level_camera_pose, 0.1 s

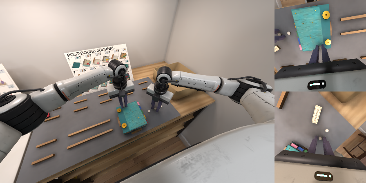R 115 499 323, 0 100 0, 81 0 -59, 25. L -82 468 325, 0 100 -1, -92 0 -40, 13. Base. Camera 526, 0 73 69, 100 0 0
R529625331500600500581500441025 L480617331500600499408500460013 B500500500

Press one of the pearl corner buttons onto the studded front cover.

R529625331500600500581500442007 L480617331500600500408500460024
